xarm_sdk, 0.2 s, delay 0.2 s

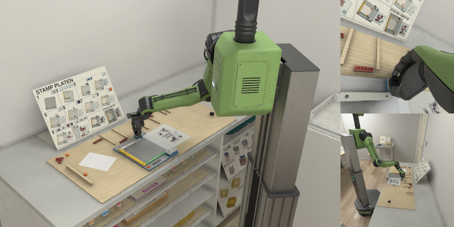R 365 -506 49, 0 0 -100, 24 -97 0, 18, tips 14 31 124, 24 65 125, 6 62 124, -10 40 61. Base. Camera 425 1130 1067, -11 -87 -49, -99 12 2
arm.set_servo_cartesian([364.9, -506.1, 48.7, 179.8, 0.2, 13.6])
arm.set_gripper_position(157)
arm.move_thumb(13.6, 30.8, 124.0)
arm.move_index(23.6, 64.8, 124.9)
arm.move_middle(5.7, 62.1, 123.9)
arm.move_ring(-9.7, 40.4, 60.6)
base.move(0.0, 0.0, 0.0)

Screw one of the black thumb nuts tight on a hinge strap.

arm.set_servo_cartesian([366.3, -507.9, 49.4, 181.9, 0.5, -31.8])
arm.set_gripper_position(22)
arm.move_thumb(16.6, 47.9, 119.0)
arm.move_index(22.6, 58.1, 123.1)
arm.move_middle(5.7, 57.3, 123.0)
arm.move_ring(-9.7, 41.5, 56.7)
